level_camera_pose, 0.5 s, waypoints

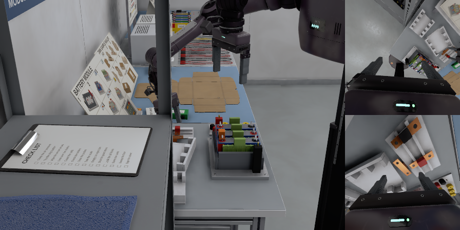R -16 755 1521, 22 96 -15, 57 0 82, 89. L 152 392 1108, 0 100 0, -51 0 86, 110. Base. Camera 829, -1 42 91, 100 2 0
R496689630522596485557500582089 L538598527500600500449500586110 B500500500

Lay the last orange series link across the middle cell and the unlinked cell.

R497691631508586450599500516089
